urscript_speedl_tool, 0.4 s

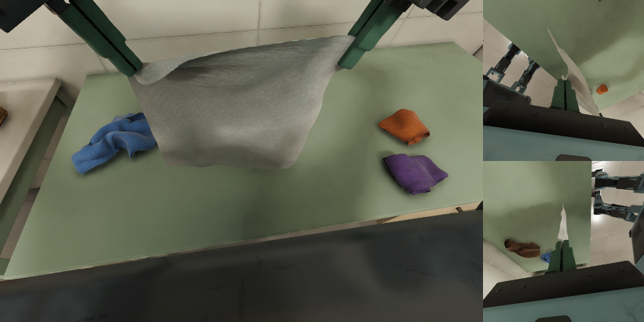R 143 151 260, -31 95 -3, 15 1 -99, 2. L -136 136 222, 34 94 5, 61 -26 75, 1. Base. Head -8 58. Camera 1279, 0 85 53, 100 0 0

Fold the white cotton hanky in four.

speedl(in_tool([0.031, -0.025, 0.040, -0.02, 0.15, -0.01]), a=5) # right
rq_move(255) # right
speedl(in_tool([0.040, -0.011, 0.055, 0.01, 0.00, -0.15]), a=5) # left
rq_move(255) # left
set_base([0.000, 0.000, 0.000])
set_head([0.00, 0.00])
